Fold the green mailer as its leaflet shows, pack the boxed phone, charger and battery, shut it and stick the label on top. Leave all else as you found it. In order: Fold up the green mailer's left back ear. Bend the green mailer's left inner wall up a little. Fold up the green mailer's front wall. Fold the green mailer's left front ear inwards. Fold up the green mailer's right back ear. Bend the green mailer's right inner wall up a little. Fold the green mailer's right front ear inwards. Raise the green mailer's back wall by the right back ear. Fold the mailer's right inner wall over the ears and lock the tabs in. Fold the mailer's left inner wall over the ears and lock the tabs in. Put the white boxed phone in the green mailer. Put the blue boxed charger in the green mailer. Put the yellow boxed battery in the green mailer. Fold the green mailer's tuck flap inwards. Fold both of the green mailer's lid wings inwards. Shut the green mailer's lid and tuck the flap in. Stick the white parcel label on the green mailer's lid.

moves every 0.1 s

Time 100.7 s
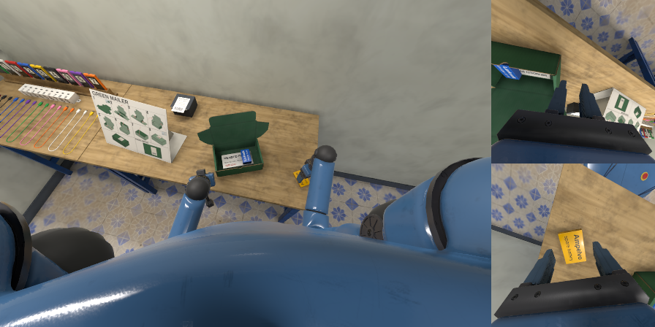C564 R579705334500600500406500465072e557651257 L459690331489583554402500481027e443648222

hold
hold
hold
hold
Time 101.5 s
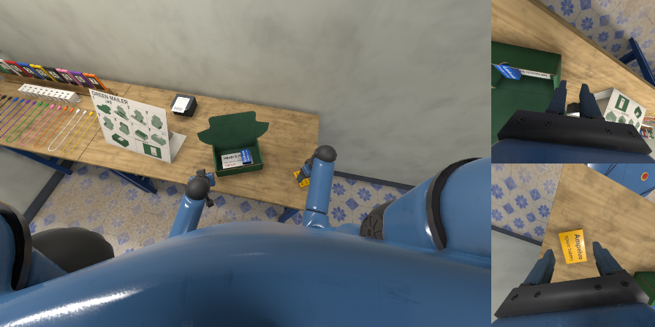C564 R578706334500600500406500465072e557651257 L458690331489583554402500481027e442648222

R496530514
R496529510
R499521503
R500514500
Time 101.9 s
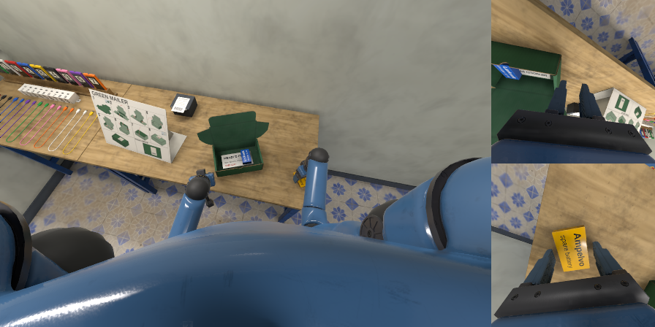C564 R577718338500600500406500465072e558651261 L458690331489583554402500481027e442648222

R500509500500500500495
R500504499
R500501499
R500500500501500500495
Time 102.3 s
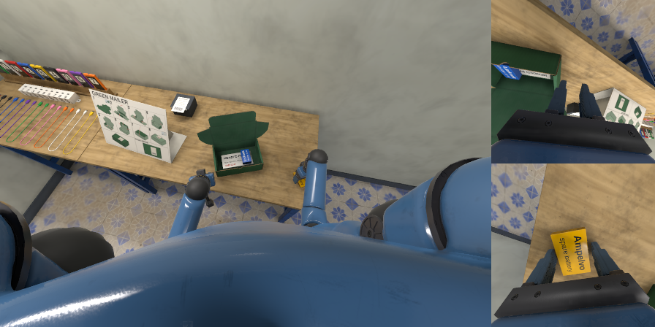C564 R577719338500600500406500465064e558651261 L458690331489583554402500481027e442648222

hold
R500500500500500500495
hold
R500499500500500500495
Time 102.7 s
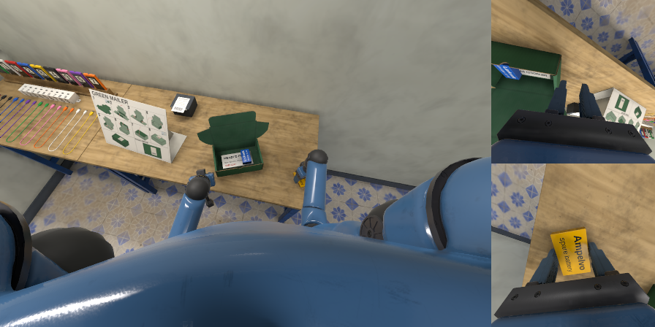C564 R577719338500600500406500465056e558651261 L458690331489583554402500481027e442648222

hold
R500500500500500500495
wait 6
R500496500
R500491500
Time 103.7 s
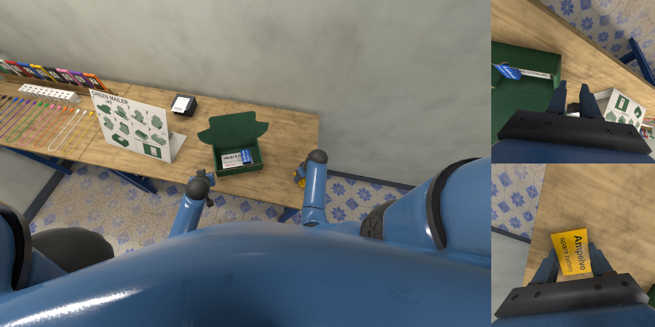C564 R577719338500600500406500465055e558651261 L458690331489583554402500481027e442648222

R500485500
R498479500
R492470502
R482463504
